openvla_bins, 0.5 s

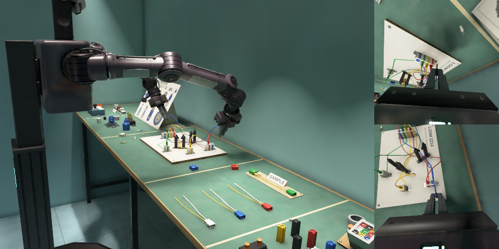R 159 38 1499, -24 71 67, 90 -9 42, 7. L -119 -44 1793, 43 90 -3, 53 -22 82, 7. Base. Camera 526, 2 -97 -25

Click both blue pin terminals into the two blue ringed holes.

103 128 160 167 134 150 0 117 149 81 109 87 78 0 128 128 128
